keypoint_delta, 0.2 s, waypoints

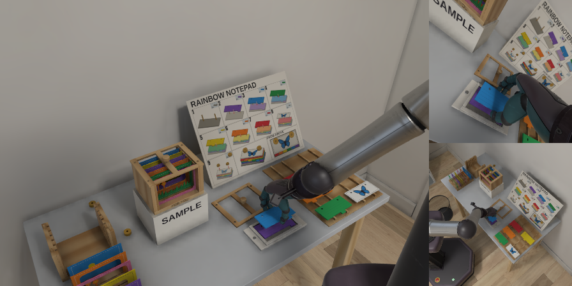R 162 749 722, 2 100 1, -54 0 84, 47, tips 15 14 125, 24 76 125, 6 76 125, -10 41 61, -22 41 55. Base. Camera 811, -1 57 82, 100 1 0

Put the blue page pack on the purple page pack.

R500502500492500512508500487t501505499i500497500m500498500r500500500l500500500
